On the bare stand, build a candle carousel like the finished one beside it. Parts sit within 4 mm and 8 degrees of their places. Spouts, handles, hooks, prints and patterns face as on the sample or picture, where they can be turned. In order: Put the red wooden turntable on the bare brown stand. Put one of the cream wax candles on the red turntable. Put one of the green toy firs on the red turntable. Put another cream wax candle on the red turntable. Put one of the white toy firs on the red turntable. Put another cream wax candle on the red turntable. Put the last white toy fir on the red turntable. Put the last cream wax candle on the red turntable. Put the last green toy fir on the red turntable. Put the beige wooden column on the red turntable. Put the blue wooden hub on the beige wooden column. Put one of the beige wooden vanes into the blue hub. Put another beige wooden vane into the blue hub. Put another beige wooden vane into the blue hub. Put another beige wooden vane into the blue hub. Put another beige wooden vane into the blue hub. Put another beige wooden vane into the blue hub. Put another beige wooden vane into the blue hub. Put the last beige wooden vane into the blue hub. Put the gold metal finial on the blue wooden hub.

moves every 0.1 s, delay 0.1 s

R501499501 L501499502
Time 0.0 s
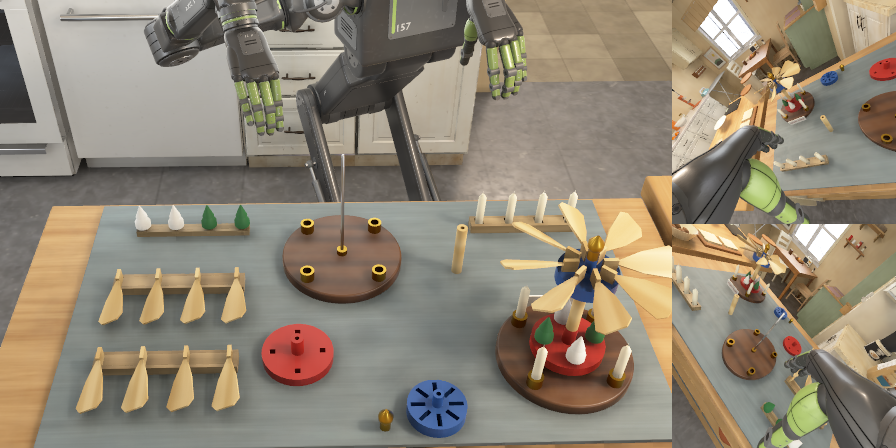C541 R468696542500600500537500407096t515488623i521606624m504606625r487607622l472604602e420698605 L561685550500600500462500593096t515512623i521394624m504394625r487393622l472396602e615656615

B502497496
B508489486
R499499501 L499499500 B516478472
B523468459
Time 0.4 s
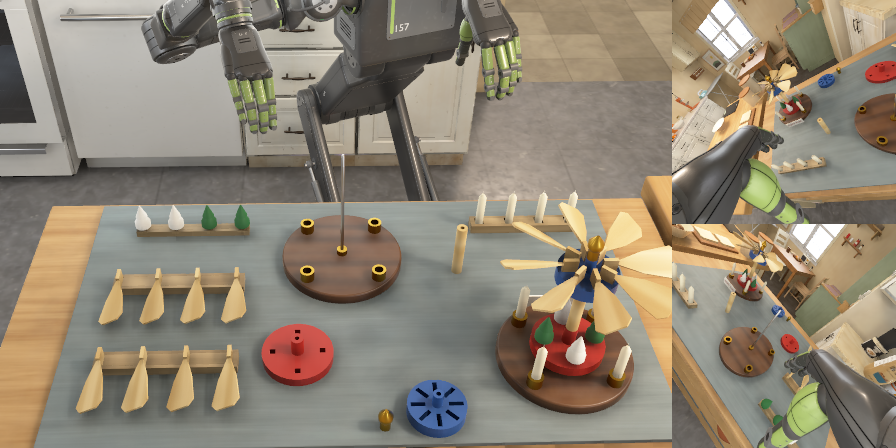C541 R461695542499600499533500406096t515488623i521606624m504606625r487607622l472604602e415698605 L554684546499600500466500594096t515512623i521394624m504394625r487393622l472396602e609656607

B528460448
B532453440
B534449436
B535448434
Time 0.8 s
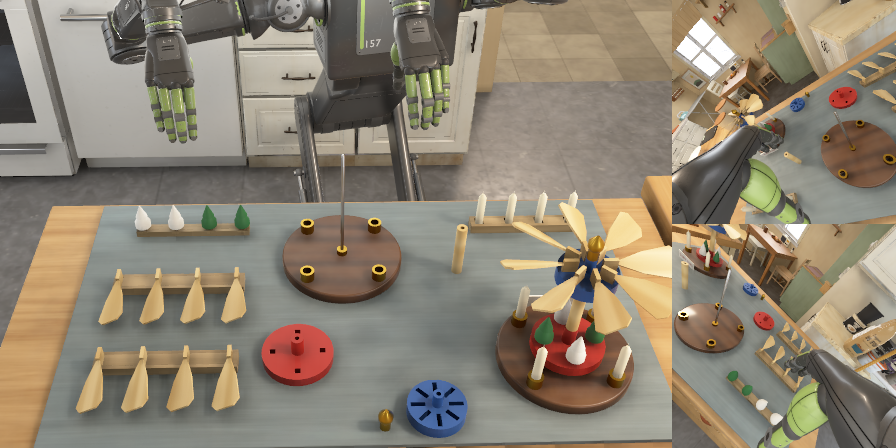C541 R425696536500600500516500401096t515488623i521606624m504606625r487607622l472604602e391698608 L517685524500600500483499599096t515512623i521394624m504394625r487393622l472396602e583656576

B533450436
B531454441
R503497503 B527460449
B522468459
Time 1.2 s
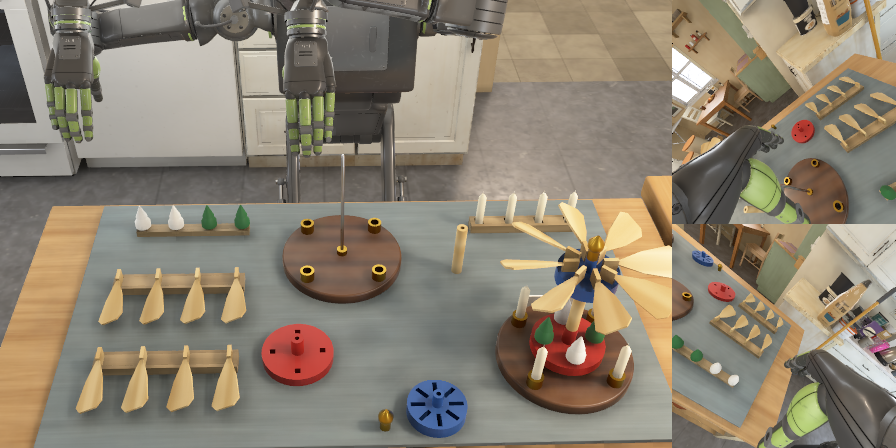C541 R387697539500600500498500400096t515488623i521606624m504606625r487607622l472604602e368698616 L476685510500600500501500600096t515512623i521394624m504394625r487393622l472396602e552656549

B515478472
B508490486
hold
hold
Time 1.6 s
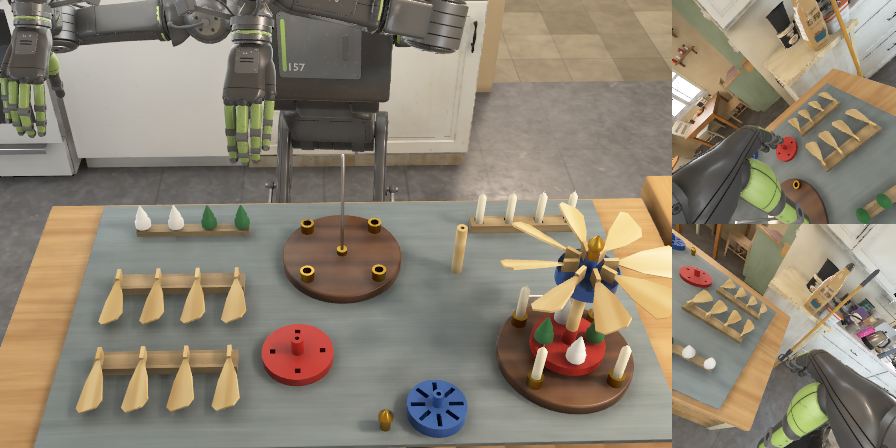C541 R377696541500600500493500400096t515488623i521606624m504606625r487607622l472604602e361697619 L464685508500600500507500600096t515512623i521394624m504394625r487393622l472396602e542656542

hold
hold
hold
hold
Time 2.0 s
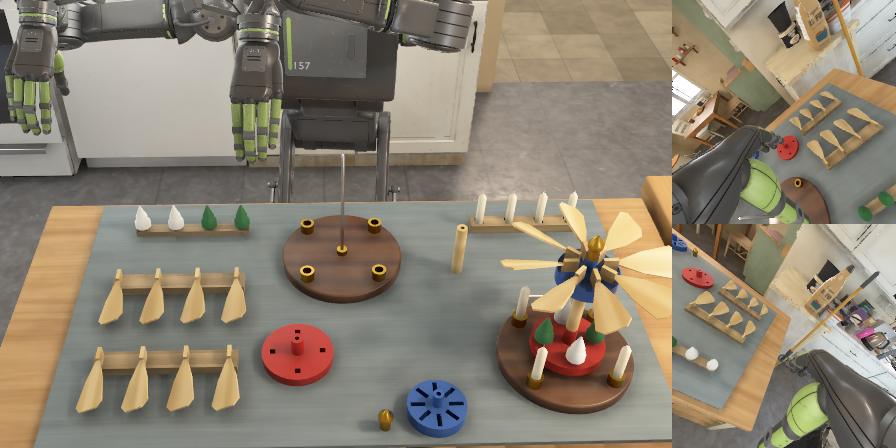C541 R377696541500600500493500400096t515488623i521606624m504606625r487607622l472604602e362698619 L464685508500600500507500600096t515512623i521394624m504394625r487393622l472396602e541656542

hold
hold
R502498501
R501499500 L501499501
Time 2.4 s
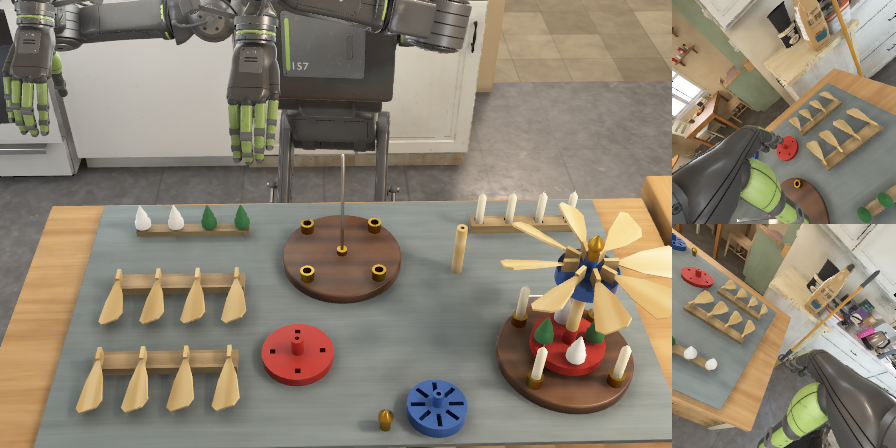C541 R377696541500600500493500400096t515488623i521606624m504606625r487607622l472604602e361698619 L464685508500600500507500600096t515512623i521394624m504394625r487393622l472396602e541656542

R501501499500500499500
R503501498500501498500
R505502496500501498500e500505496
R507502494499501498500e501506492
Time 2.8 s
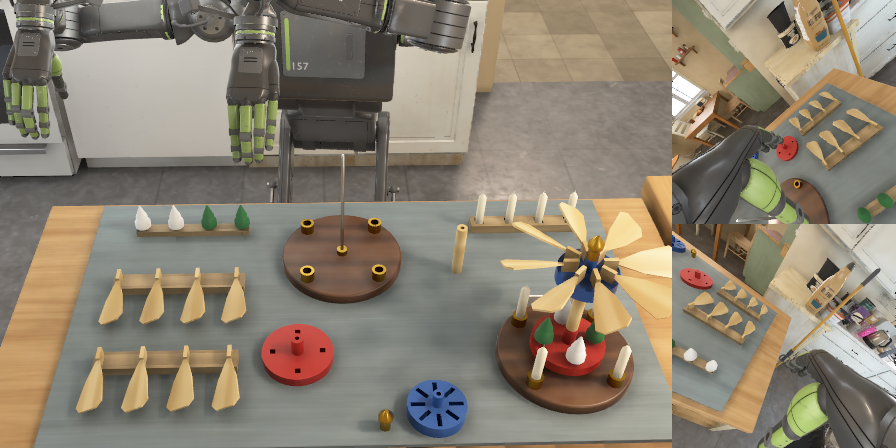C541 R378697540502600500492500400096t515488623i521606624m504606625r487607622l472604602e362698618 L464685508500600500507500600096t515512623i521394624m504394625r487393622l472396602e541656542

R509502492499501497500e501505492
R510503491500501496500e501504491
R511504490500500496500e501505490
R513504488499500496500e501505491
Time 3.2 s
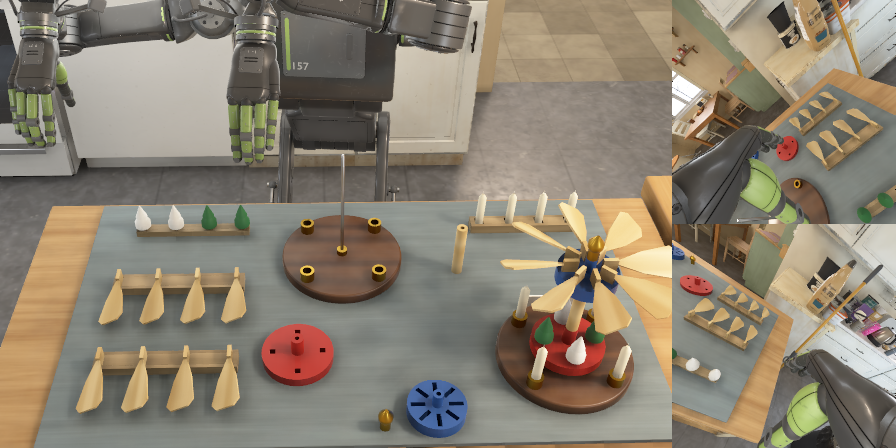C541 R382699535507600500491500400096t515488623i521606624m504606625r487607622l472604602e362699615 L464685508500600500507500600096t515512623i521394624m504394625r487393622l472396602e541656542

R515503487499501496500e501504490
R517502486499501496500
R518502485499500496500e502501486
R519501484500500496500e502498485
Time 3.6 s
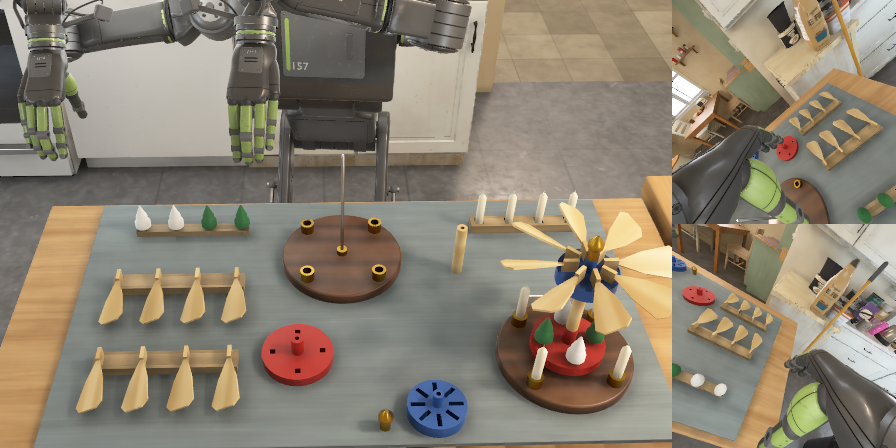C541 R389701529513599499490500400096t515488623i521606624m504606625r487607622l472604602e363700609 L464685508500600500507500600096t515512623i521394624m504394625r487393622l472396602e541656542

R519500485500500497500e502496485
R520500486499500498500e502494487
R520499487e502493487
R519498488e502491488
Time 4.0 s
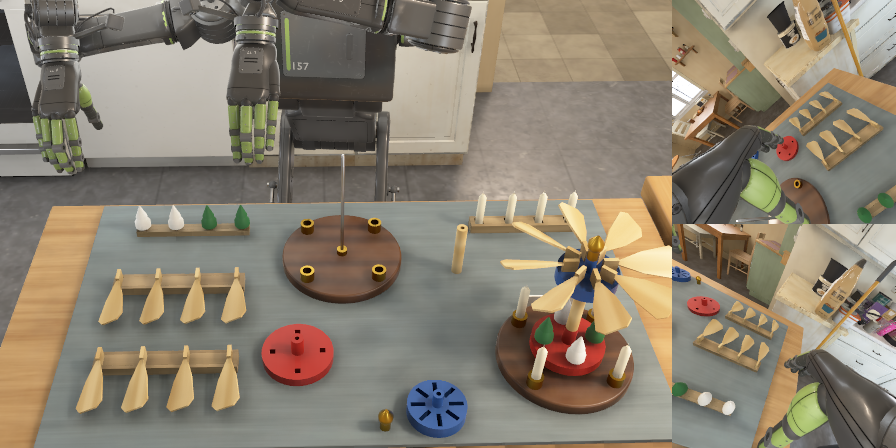C541 R397702522517599498490500400096t515488623i521606624m504606625r487607622l472604602e363698602 L464685508500600500507500600096t515512623i521394624m504394625r487393622l472396602e541656542

R517498489500501499500e502490489
R516497489e501489491
R515497491e502489490
R513496493499501501500e501489493
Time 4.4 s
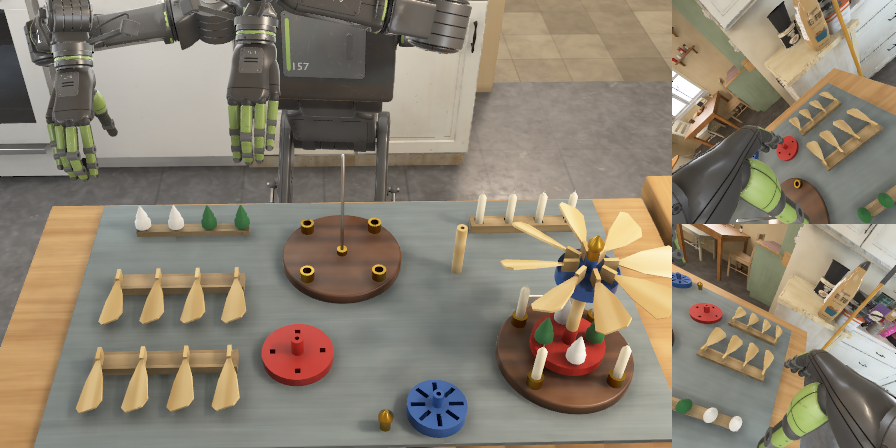C541 R404701517518598499489500401096t515488623i521606624m504606625r487607622l472604602e364694597 L464685508500600500507500600096t515512623i521394624m504394625r487393622l472396602e541656542

R511497494e501490494
R509498495e501493494
R507497496500501501500e501493496 Le498500500
R506497498e501493498
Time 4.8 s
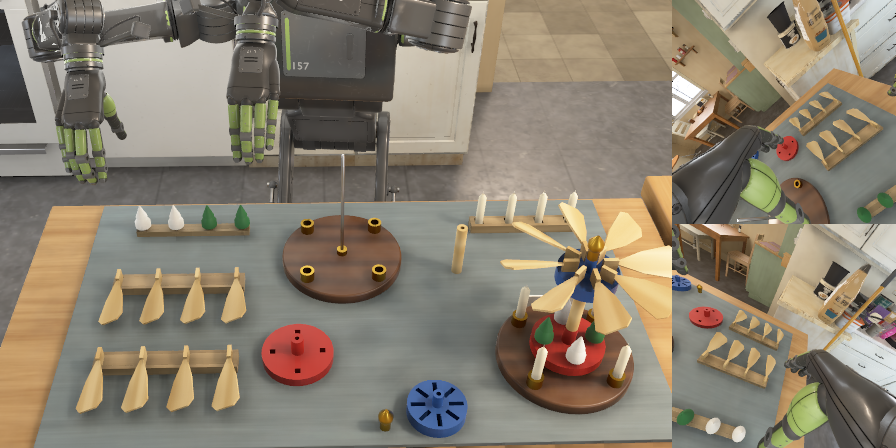C541 R407701514516599498488500401096t515488623i521606624m504606625r487607622l472604602e365690595 L464685508500600500507500600096t515512623i521394624m504394625r487393622l472396602e541656542

R504498499e500496500
hold
hold
hold
R502498501499500501500
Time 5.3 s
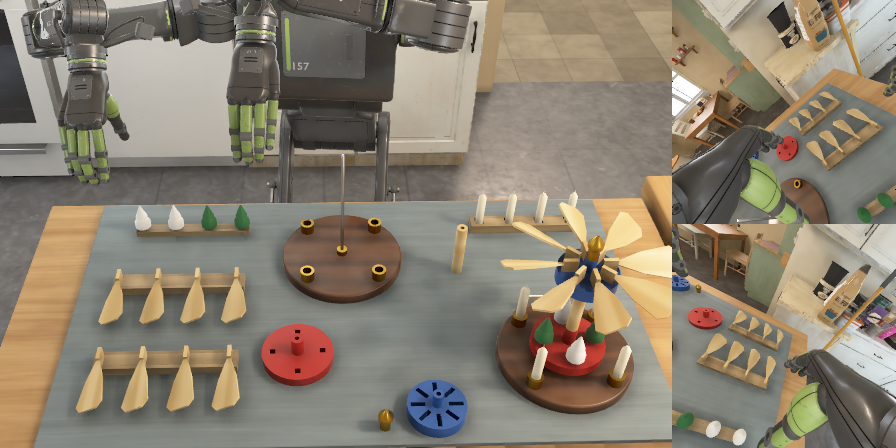C541 R408700513516599498488500401096t515488623i521606624m504606625r487607622l472604602e365689595 L464685508500600500507500600096t515512623i521394624m504394625r487393622l472396602e541656542

hold
R501498501500500500500r500498500
Ri501500500m501500500r500475500l501490505
Ri502500500m502500500r501445484l504460505
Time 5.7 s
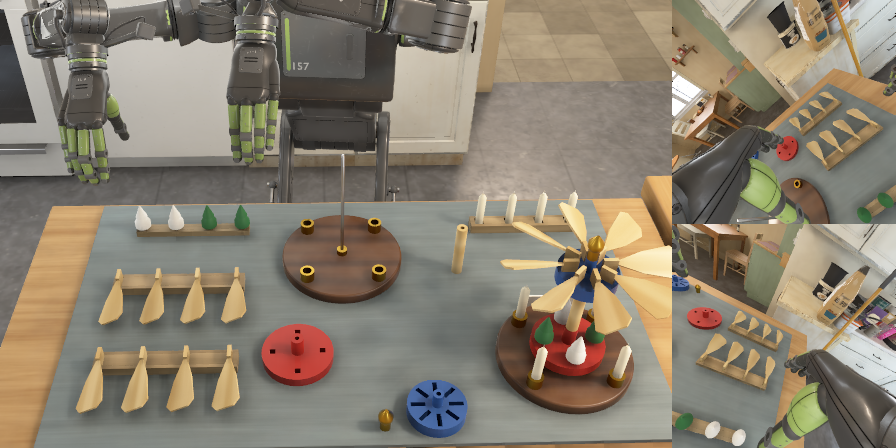C541 R408700513516599497488499401096t515488623i521606624m504606625r487600622l472602603e365689595 L464685508500600500507500600096t515512623i521394624m504394625r487393622l472396602e541656542

Ri502500500r502441459l507438483
Rr502462446l506448457
Rr502487462l503476456
Rl500498473
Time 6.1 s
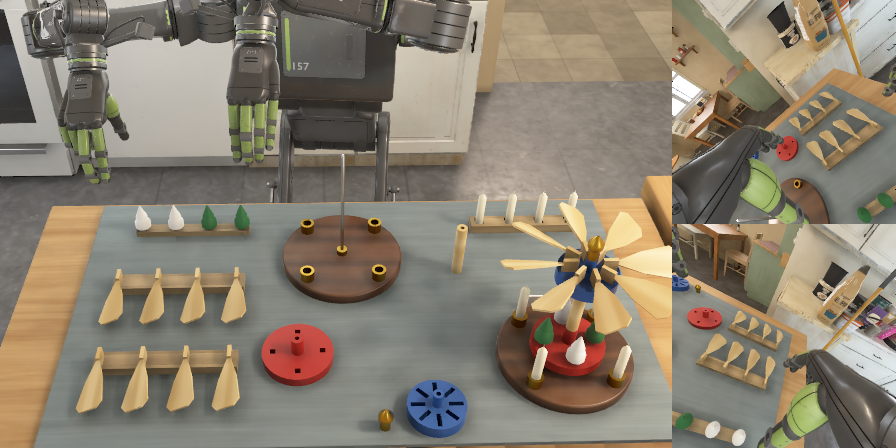C541 R408700513516599497488499401096t515488623i523606624m506606625r490540570l479538570e365689595 L464685508500600500507500600096t515512623i521394624m504394625r487393622l472396602e541656542

Rr500500496l500500493
Rl501500498
Rl501500498 Lr500503501
Rl501500498 Li501500500m501500500r500525500l501510505
Rl500500499 Li502500500m502500500r501555484l504540505
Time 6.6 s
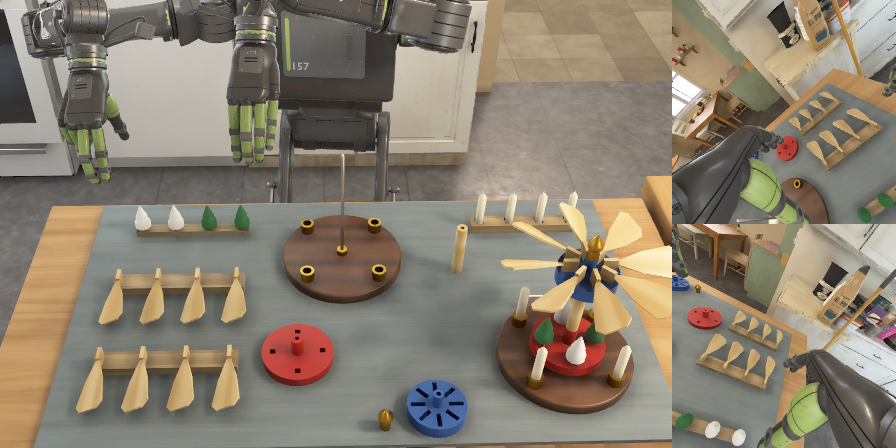C541 R408700513516599497488499401096t515488623i523606624m506606625r490540566l479539561e365689595 L464685508500600500507500600096t515512623i521394624m504394625r487395622l472396602e541656542

Li502500500r502559458l507562483
Lr502538446l506552457
Lr502513462l503524456
Ll500502473
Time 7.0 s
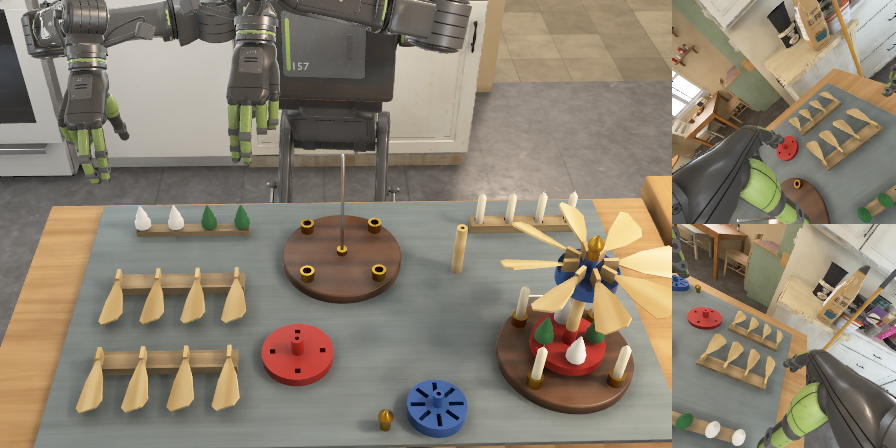C541 R408700513516599497488499401096t515488623i523606624m506606625r490540566l479538560e365689595 L464685508500600500507500600096t515512623i523394624m506394625r489460575l479462577e541656542

Lr500499497l500500493
R501500498t500506501i501491501m500493500 L503497502t500494501i501509501m500507500r500499498l500499496
R501502487499501497500t500512501i501485501m500488500 L513490505500501500500t500488501i501515501m500512500
R502506474499502495500t500513501i500486501m500488500 L526485509500502500500t500487501i500514501m500512500r500500499
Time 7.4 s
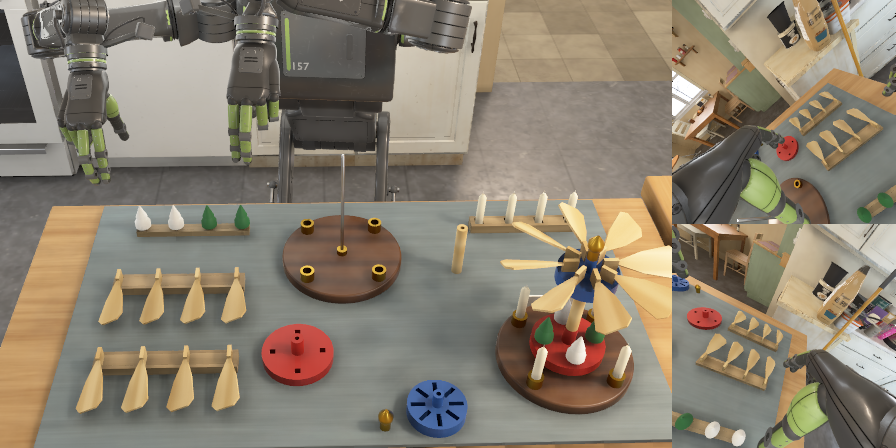C541 R408701512516599497488499401095t515491624i524600625m506602625r490540566l479538560e366689593 L465684508500600500507500600095t515509624i524400625m506398625r490459566l478461561e543655542

R510510463499502494500t500513500i500489500m500488500 L543489512500503500500t500487500i500511500m500512500e542493503
R520513457498503493500t500512500i500489500m500488500 L555497514500504500500t500488500i500511500m500512500e557493507
R530514457498503493500t500513500i500490500m500488500 L561505515501505500500t500487500i500510500m500512500e563502508
R536515460498503493500t500513500i500489500m501488500 L561510516501506500500t500487500i500511500m500512500
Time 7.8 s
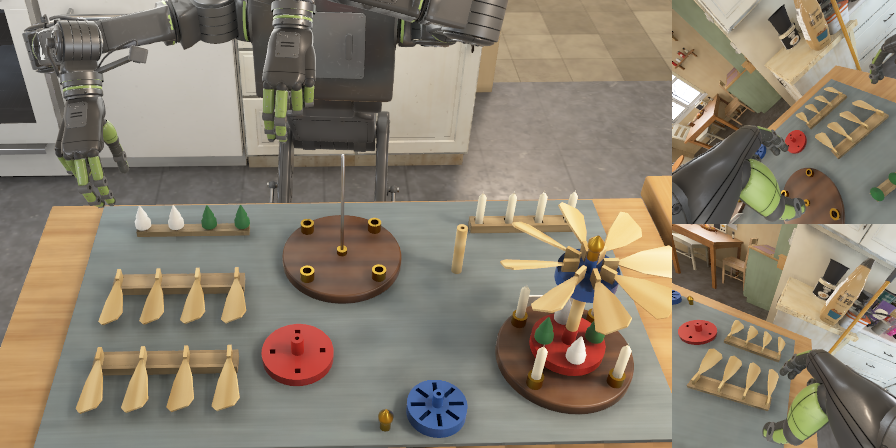C541 R413706495526596495484499401062t515508624i524583626m506586625r490540566l479538560e372692580 L484681513500600500512500599062t515492624i524417626m506414625r490460566l478460559e566654545

R540515464498503493500t500511500i500489500m501488500 L558514515501507500500t500489500i500511500m500512500
R543515468499502494500t500510500i500495500m500489500 L557517513501508500500t500491500i500505500m500510500
R545514470499502495500t500502500i500495500m500495500 L557519512500508500500t500498500i500505500m501505500
R547513472498502495500t500502500m500497500e527506472 L558521512500508500500t500498500m501503500
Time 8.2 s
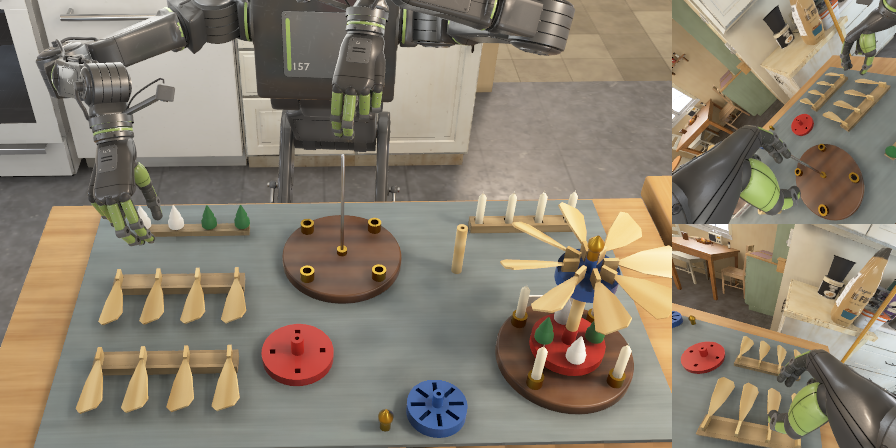C541 R431713479535593493481500402036t515521624i524573626m506572625r490540566l479538560e383696566 L510688518499600500523500597037t515479624i524427626m506428625r490460566l478460559e593664552

R548513474498502495500t500502499i500497499m500498499l500501499 L556523512501508500500t500498499i500504499m500502499
R549513475498502495500t501511498i499494498m500494498r500501498l500501498 L555525511501508500500t501487497i499507498m500507498r500500498l501500498
R549514476499502496500t500503499i500498499m500498499r500500499l500500499 L554527511500508500500t500496499i500502499m500502499r500501500l501500500
R548514476499502496500t500508498i500496499m500496499r500500498l501500498 L553529511500508500500t501491498i499504499m500505499r500500498l501500498
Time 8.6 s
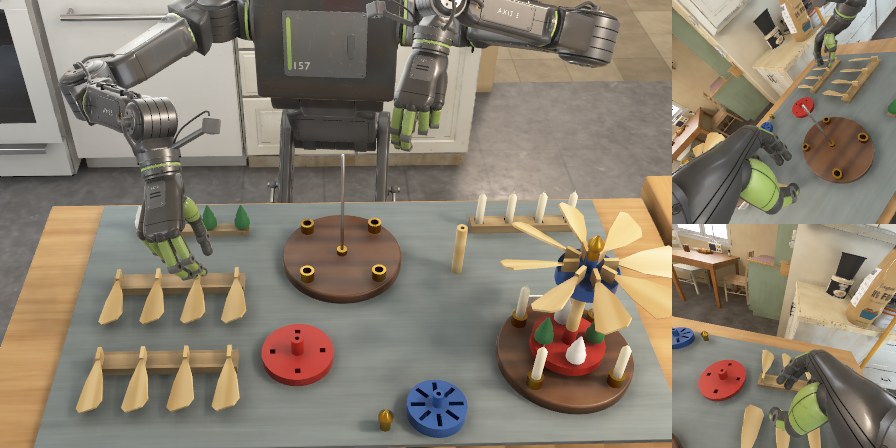C541 R453719467542590490478500402026t516527623i523567624m506568624r490540565l478539559e397699554 L534699523499600500535500594024t516472623i523433624m506433624r490460565l479460558e616678570

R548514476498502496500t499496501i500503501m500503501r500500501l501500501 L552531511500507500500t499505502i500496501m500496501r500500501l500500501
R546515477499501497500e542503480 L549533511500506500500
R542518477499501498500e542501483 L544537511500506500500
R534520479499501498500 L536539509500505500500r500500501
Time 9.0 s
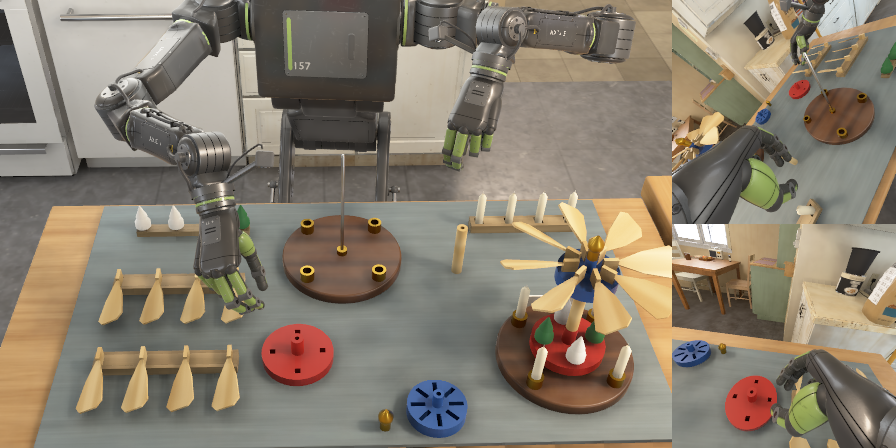C541 R474726456546588489476500403030t515525624i523569625m506570625r490540566l479539559e415701545 L557713527499600500544501590030t515475624i523431625m506430625r490460565l479461559e628688596

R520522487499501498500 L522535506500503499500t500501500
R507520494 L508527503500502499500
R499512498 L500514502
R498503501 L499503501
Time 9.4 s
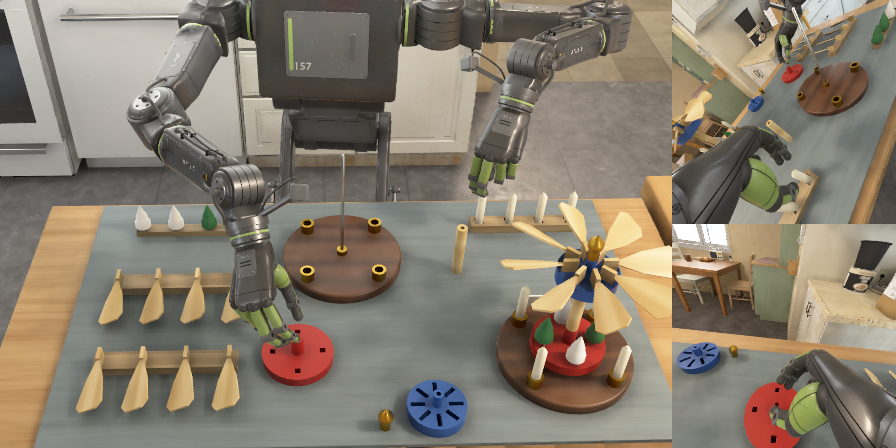C541 R482736450547587488475500403031t515524624i523570625m506570625r490540566l479539560e422704544 L565728529499600500548500587032t515476624i523430625m506429625r490460566l479461559e629690605

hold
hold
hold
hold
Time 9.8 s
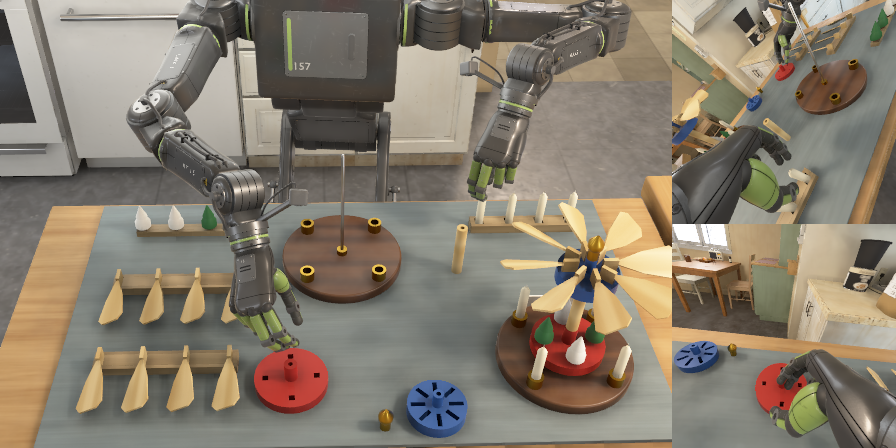C541 R482736450547587488475500403031t515524624i523570625m506570625r490540566l479539560e422704544 L565728529499600500548500587032t515476624i523430625m506429625r490460566l479461559e629690605

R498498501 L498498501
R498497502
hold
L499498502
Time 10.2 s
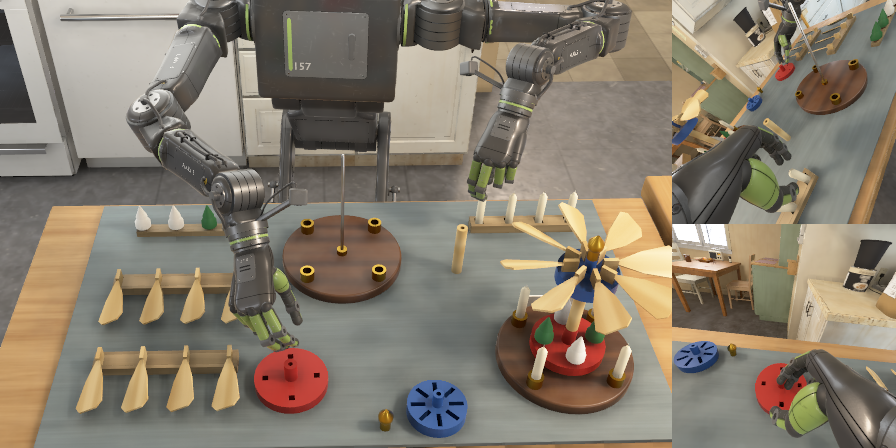C541 R482735451547587488475500403031t515524624i523570625m506570625r490540566l479539560e422704544 L565728529499600500548500588032t515476624i523430625m506429625r490460566l479461559e629690605

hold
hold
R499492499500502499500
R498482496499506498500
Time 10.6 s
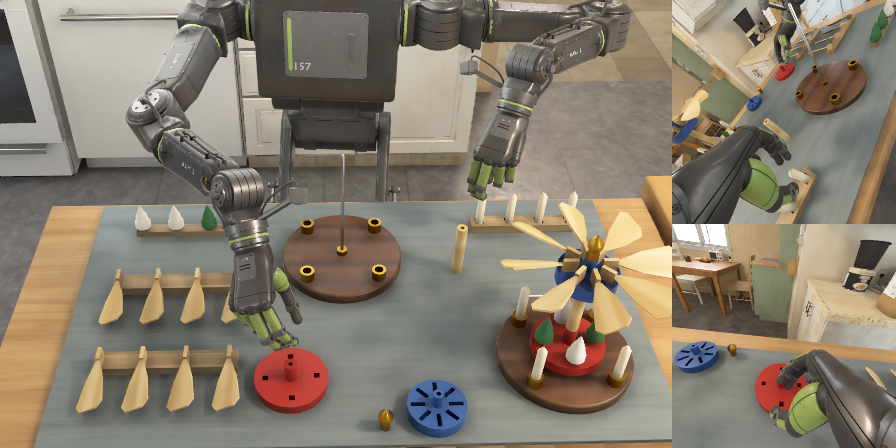C541 R482735450547587487475500403031t515524624i523570625m506570625r490540566l479539560e422704544 L565728529499600500548500588032t515476624i523430625m506429625r490460566l479461559e629690605

R497483487498512496500
R496494475498517494500
R497507475498516494500
R499516485499510496500 L499499500
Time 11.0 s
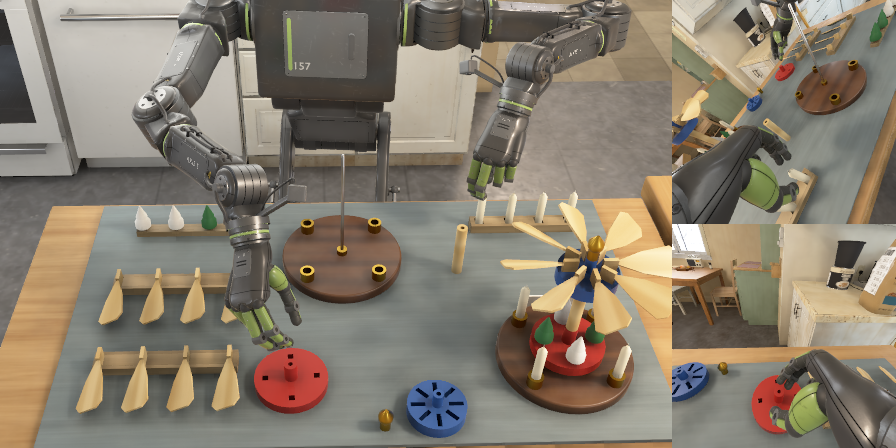C541 R481731442550583476457500410031t515524624i523570625m506570625r490540566l479539560e429702542 L565728529499600500548500588032t515476624i523430625m506429625r490460566l479461559e629690605

R499515494499505498500
R498506499
hold
hold
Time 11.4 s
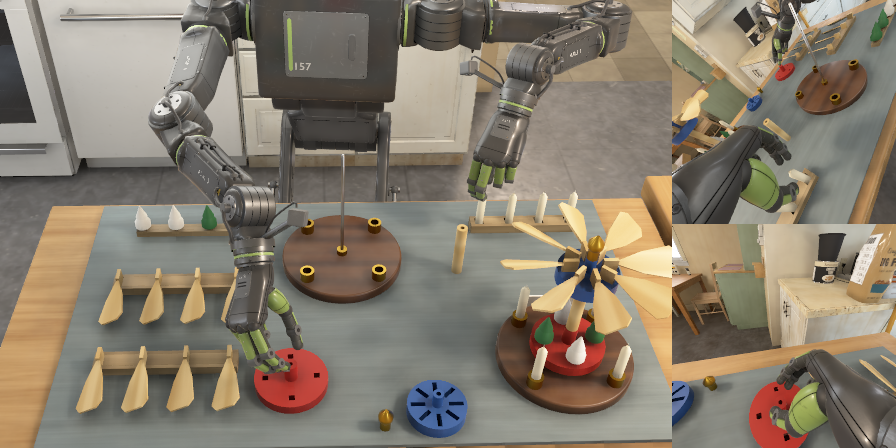C541 R481736439550582472451500413031t515524624i523570625m506570625r490540566l479539560e431704542 L565728529499600500548500588032t515476624i523430625m506429625r490460566l479461559e629690605

R500500502
R500505502
R499511502
R499514502
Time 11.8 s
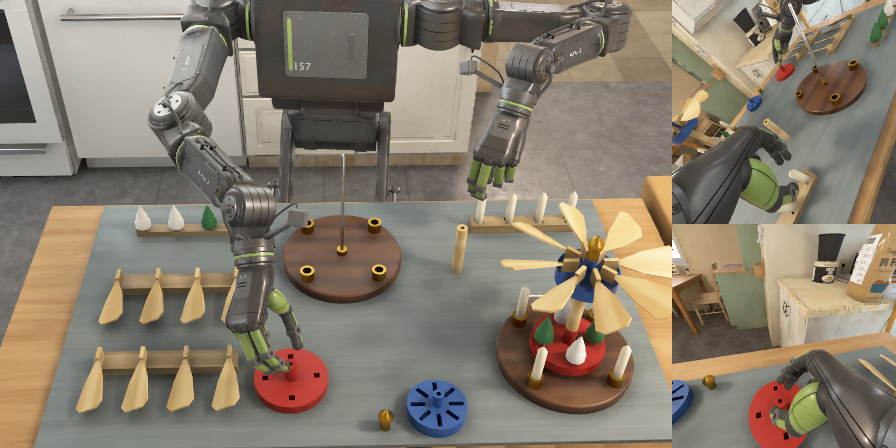C541 R481738439550582472451500413031t515524624i523570625m506570625r490540566l479539560e431705542 L565728529499600500548500588032t515476624i523430625m506429625r490460566l479461559e629690605

R499514501
R499511501
R499506501
R499502501
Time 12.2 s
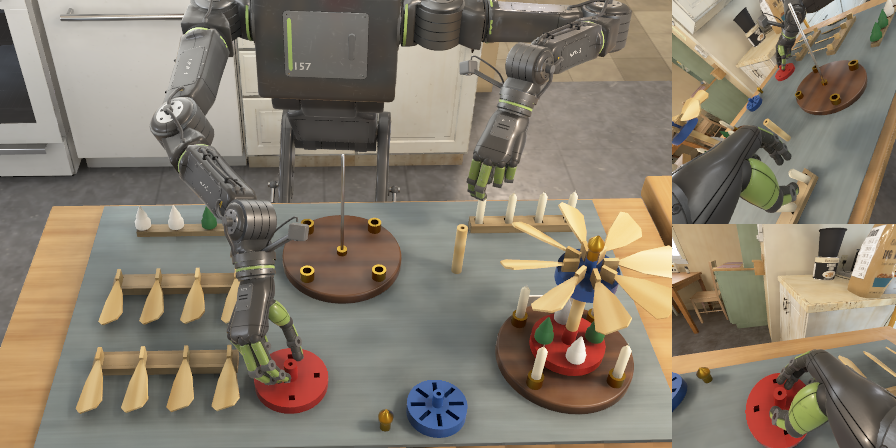C541 R481744439550582472451500413031t515524624i523570625m506570625r490540566l479539560e432708542 L565728529499600500548500588032t515476624i523430625m506429625r490460566l479461559e629690605

hold
hold
hold
Rt500505500i500496500m500496500
hold
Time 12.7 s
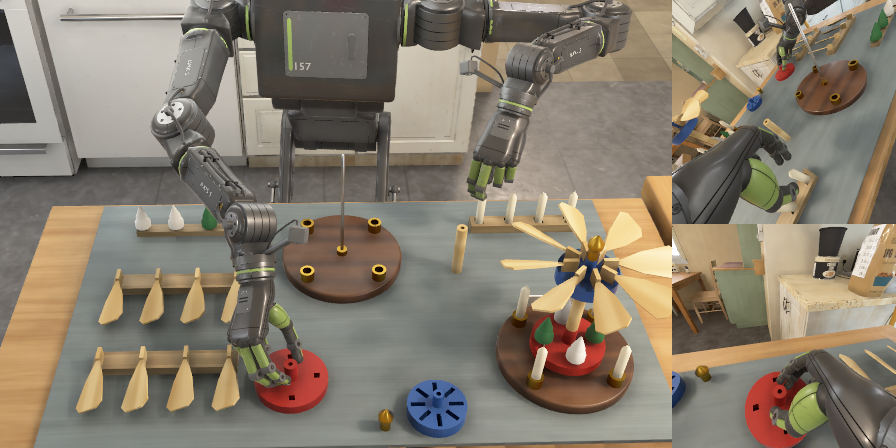C541 R481744439550582472451500413030t515525624i523569625m506569625r490540566l479539560e432708543 L565728529499600500548500588032t515476624i523430625m506429625r490460566l479461559e629690605

Ri500496500m500496500
Rt500504500i500496500m500496500
Ri500496500m500496500
Rt500503500i500496500m500496500
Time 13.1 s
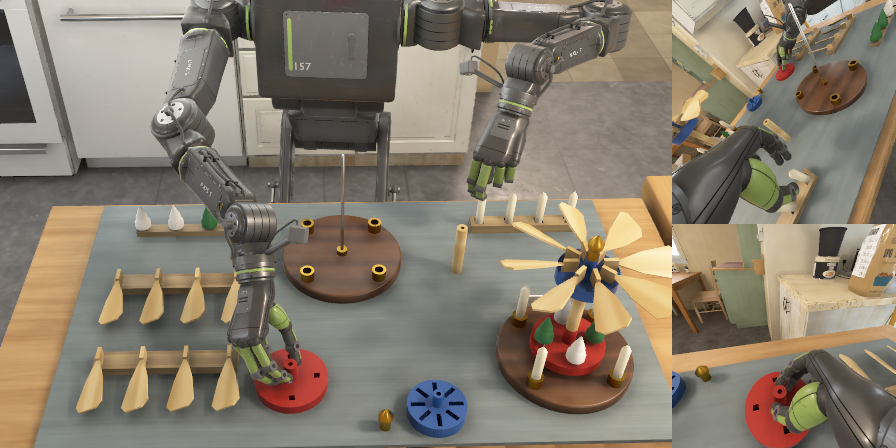C541 R481744439550582472451500413018t515530624i523563625m506564625r490540566l479539560e432708543 L565728529499600500548500588032t515476624i523430625m506429625r490460566l479461559e629690605

Rt500503500i500496500m500496500
Rt500504500i500495500m500496500
Rt500499500i500501500m500495500
Rt500503499i500498499m500499499
Rt501509497i499496498m500498498r500500498l500500498
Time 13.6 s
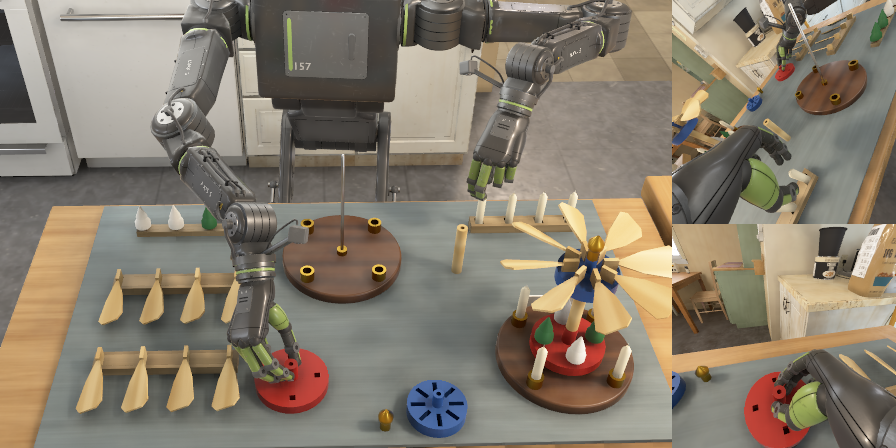C541 R481744439550582472451500413015t515530625i524561625m507559625r490540566l479539560e432708543 L565728529499600500548500588032t515476624i523430625m506429625r490460566l479461559e629690605

Rt502514496i499494498m499497498r500500497
R500491503t501510497i499495499l501500497
R501476507r500500497e493489498
R503462515500500500500r500500497l501500498e485484499
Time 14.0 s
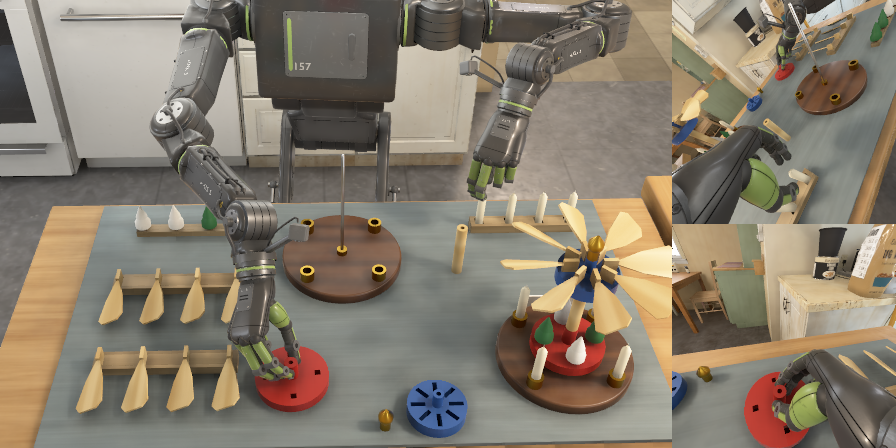C541 R481740440550582472451500413013t515533624i523561626m506560625r490540563l479539557e430706542 L565728529499600500548500588032t515476624i523430625m506429625r490460566l479461559e629690605

R506455528t501510498i499493498l500500498e478485501
R509453538t502511497m500495498r500500497l500500498e477485502
R510453542t502512496i499492497l500500498e482484501
R511454543501501500500r500501497l500501498e486483502
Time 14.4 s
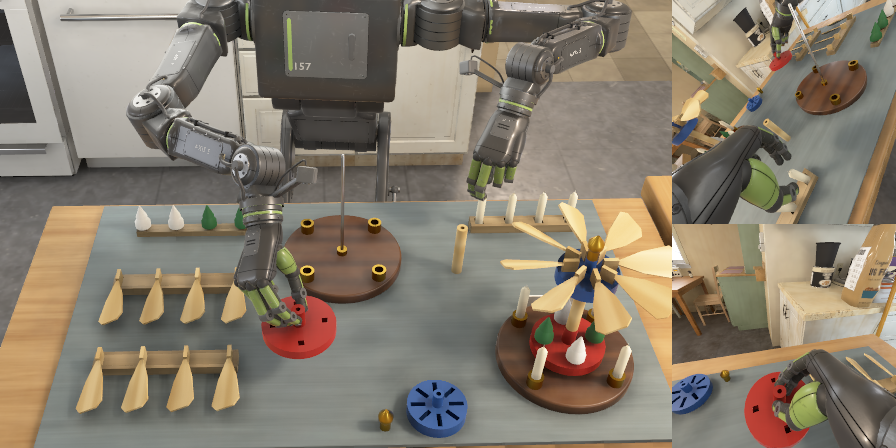C541 R485720454550582471450500413012t514533624i523561626m506560625r490540560l479539554e420700543 L565728529499600500548500588032t515476624i523430625m506429625r490460566l479461559e629690605

R512456544t502513496i499491497m500494497l500501498e491482501
R513456545r500501498l500501498e495479500
R513456546500500500500
R513457547500501500500
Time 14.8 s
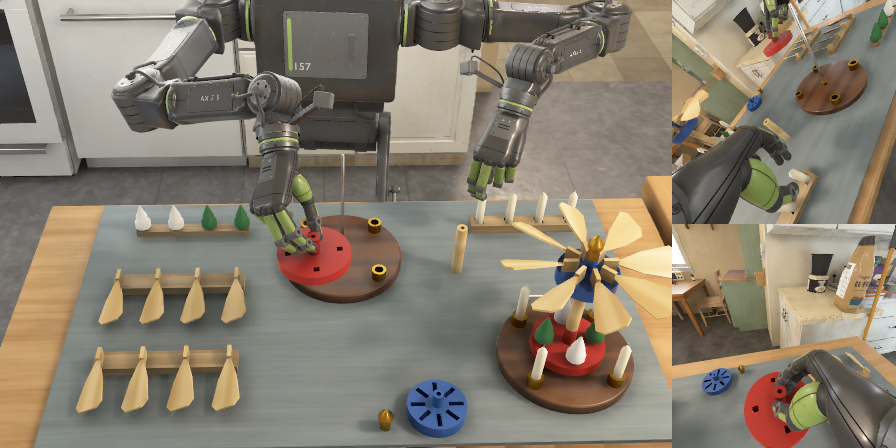C541 R491702473549582471449500414012t514533624i524560625m506560625r490541557l478541552e417691544 L565728529499600500548500588032t515476624i523430625m506429625r490460566l479461559e629690605

R513457547i498492498m500494498r500501499l500501499
R513459547
R514460548501500501500e511471500
R513467546i499492497r499501499e510467502
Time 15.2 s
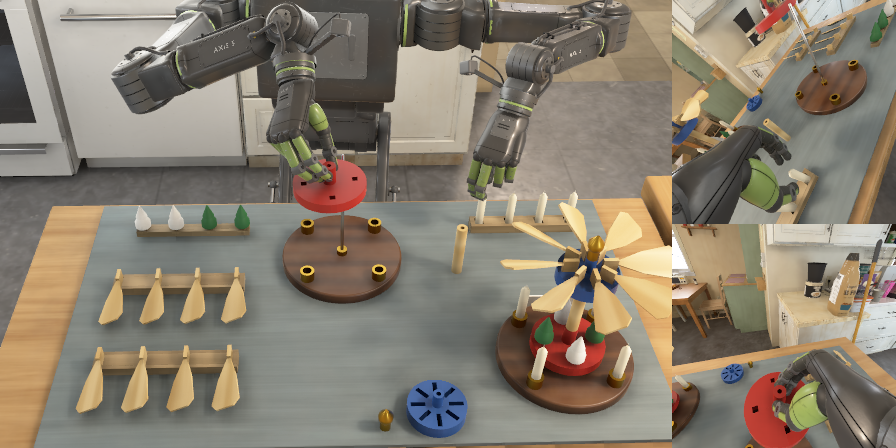C541 R497684493549582470448500414012t514533624i523560626m506560625r490542556l478542551e420681544 L565728529499600500548500588032t515476624i523430625m506429625r490460566l479461559e629690605

R512477542501501500500e506469504
R508492531e501473506
R504508517e496488504
R500514506
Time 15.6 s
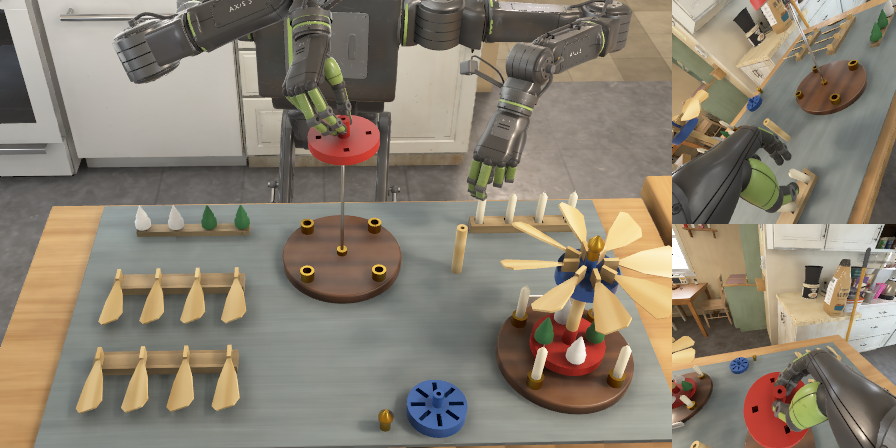C541 R501681507549582470447500415012t514533624i524560625m506560625r490542556l478542551e420671546 L565728529499600500548500588032t515476624i523430625m506429625r490460566l479461559e629690605

R499508502
hold
hold
hold
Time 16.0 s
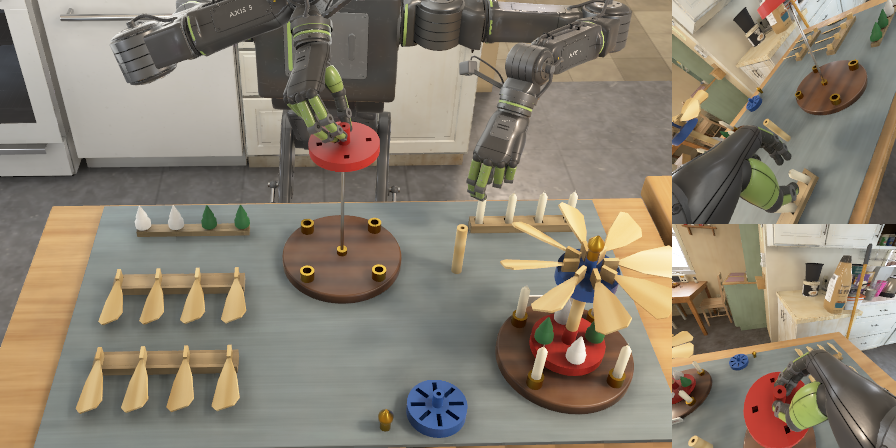C541 R501683507549582470447500415012t514533624i524560625m506560625r490542556l478542551e420672545 L565728529499600500548500588032t515476624i523430625m506429625r490460566l479461559e629690605

hold
R499500501499504502500e505489502
R499501502499508504500e510481503
R499502502499506503500e508484503
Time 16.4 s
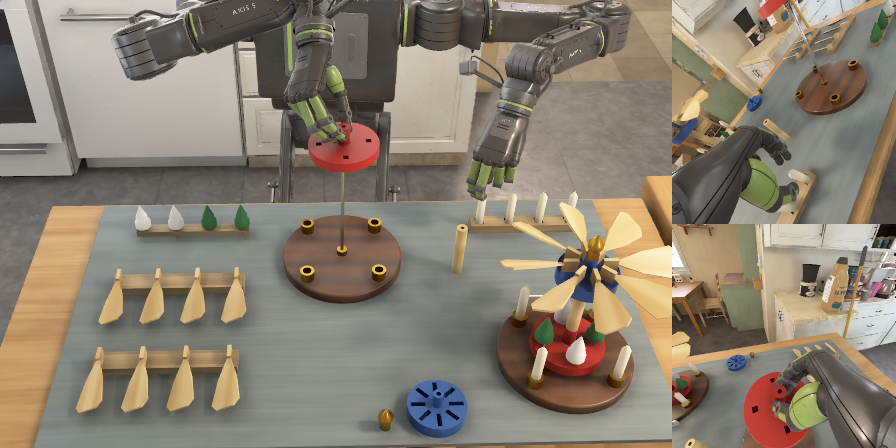C541 R501684507544583467443498418012t514533624i524560625m506560625r490542556l478542551e422668546 L565728529499600500548500588032t515476624i523430625m506429625r490460566l479461559e629690605

R500503502e501490503
R498504501e498493503
R497505501e498496502
R498505501e500498501
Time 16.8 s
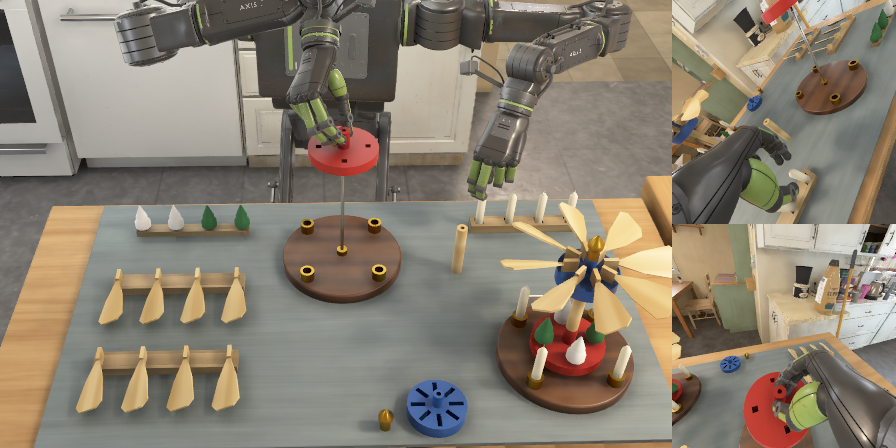C541 R501686507543584466441497419012t514533624i524560625m506560625r490542556l478542551e421665547 L565728529499600500548500588032t515476624i523430625m506429625r490460566l479461559e629690605

R499504502t503514496r500501500
hold
R499500501
hold
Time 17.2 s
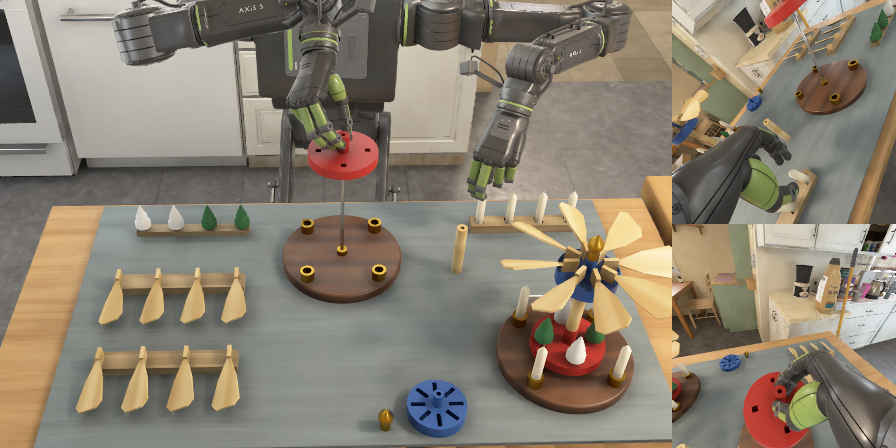C541 R501687507543584466441497419012t515533624i524560625m506560625r490543556l478542551e421665547 L565728529499600500548500588032t515476624i523430625m506429625r490460566l479461559e629690605

R499499501
R499501501 L499500501
R499512501 L499505499
R499524502 L500511498
R499533501 L500514498
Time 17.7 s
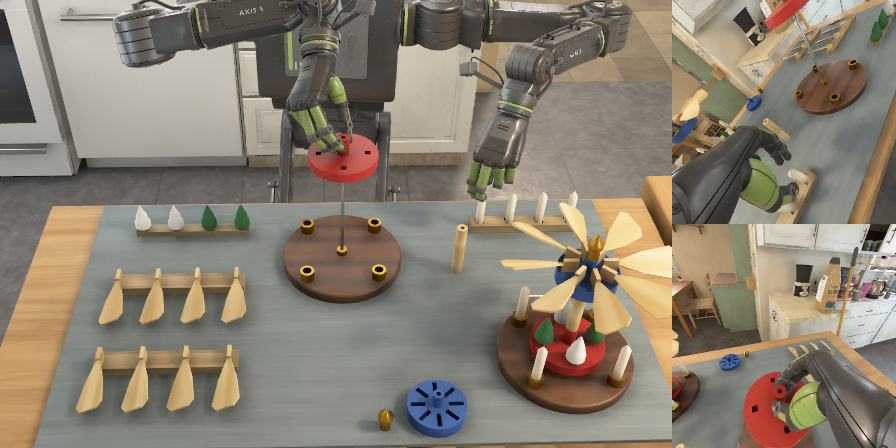C541 R501691507543584466441497419012t515533624i524560625m506560625r490543556l478542551e421668546 L565730528499600500548500588032t515476624i523430625m506429625r490460566l479461559e629690605

R499537501 L499514500499499499500
R499539502e500518496 L499511501
R499539502 L499506502500500500500
R499538501 L499502502
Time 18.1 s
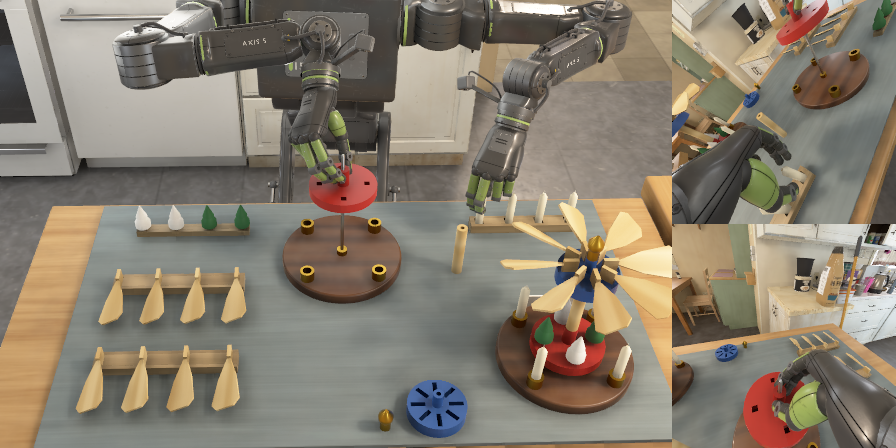C541 R501708507543584466441497419012t515533624i524560625m506560625r490543556l478542551e420677544 L565735528500600500548500588032t515476624i523430625m506429625r490460566l479461559e629691605

R499538501
R499538501e501521497
R500537501e502517498
R500530501
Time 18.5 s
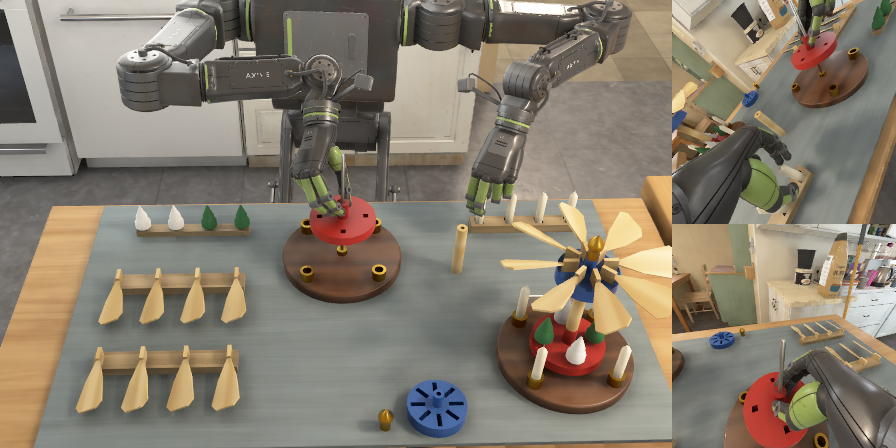C541 R501726507543584466441497419012t515533624i524560625m506560625r490543556l478542551e420686543 L565736528500600500548500588032t515476624i523430625m506429625r490460566l479461559e629691605

R500522502
R499515501
R499512501
R499506501t503513496i498491497
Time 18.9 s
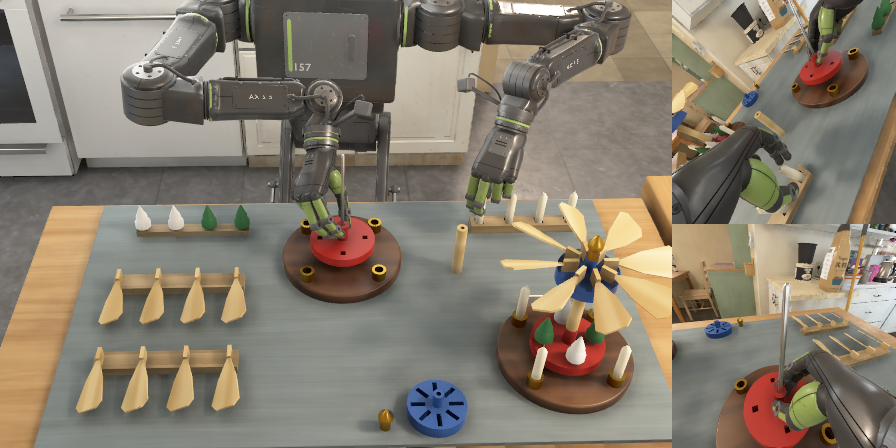C541 R501735507543584466441497419012t515533624i524560625m506560625r490543556l478542551e420691543 L565736528500600500548500588032t515476624i523430625m506429625r490460566l479461559e629691605

hold
hold
Rt502507499i499495499m500497499 Lt500495500i500504500m500504500
Rt499500500i501500500m500499500
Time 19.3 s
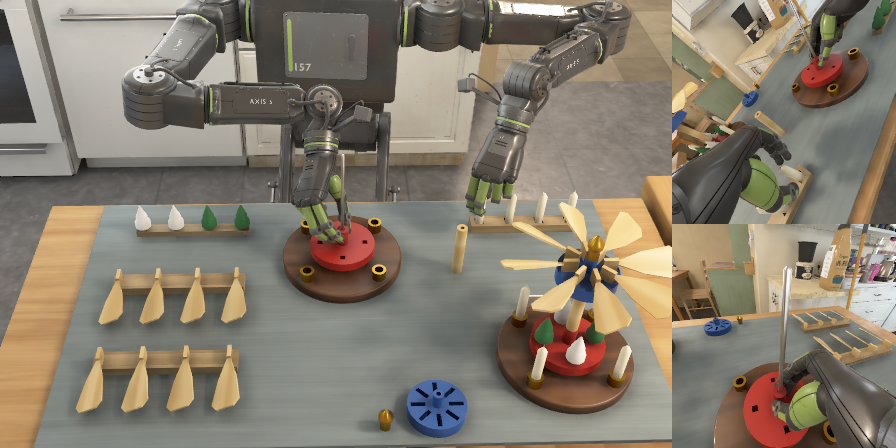C541 R501736507543584466441497419012t515533624i523561625m506560625r490543556l478542551e420691543 L565736528500600500548500588032t515476624i523430625m506429625r490460566l479461559e629691605

Rt500498500i500502500m500502500 Lt500495500i500504500m500504500
Rt500496500i500504500m500505500 Lt500495500i500504500m500504500
Rt500491500i500509500m500511500r500499502l500499501 Lt500496500i500504500m500504500
Rr500500504l501497503 Lt500496500i500504500m500504500
